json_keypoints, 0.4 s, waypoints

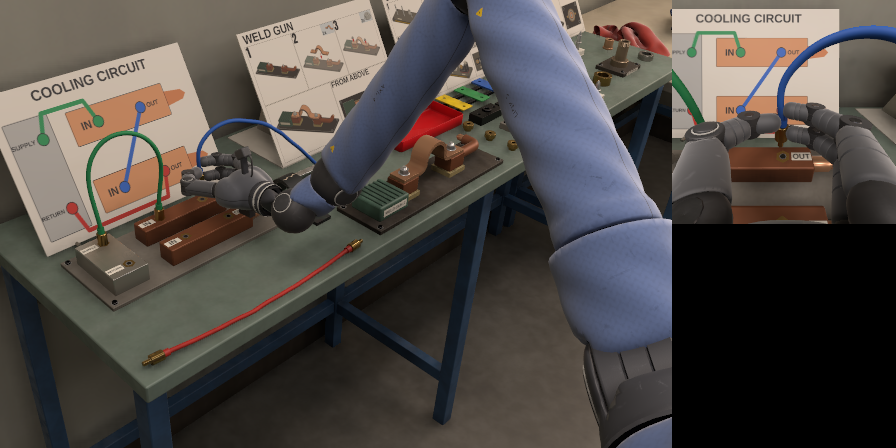R 731 -900 108, 79 -60 -12, -61 -79 -6, 3, tips 0 -15 159, 15 8 163, -15 14 161. Base. Camera 362 337 856, 7 -83 -56, -99 -11 5
{"arm": {"points": [636.9, -827.9, 123.0, 738.6, -891.1, 109.0, 724.3, -909.5, 107.5], "thumb": [0.0, -15.1, 158.5], "index": [15.2, 7.8, 163.3], "middle": [-15.2, 13.5, 160.7]}, "base": [0.0, 0.0, 0.000]}

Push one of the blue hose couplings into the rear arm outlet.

{"arm": {"points": [636.7, -828.1, 124.0, 737.3, -892.5, 109.3, 725.1, -908.2, 108.0], "thumb": [0.0, 2.0, 148.0], "index": [15.2, -9.4, 151.7], "middle": [-15.2, -1.0, 152.4]}, "base": [-0.1, -0.1, -0.001]}
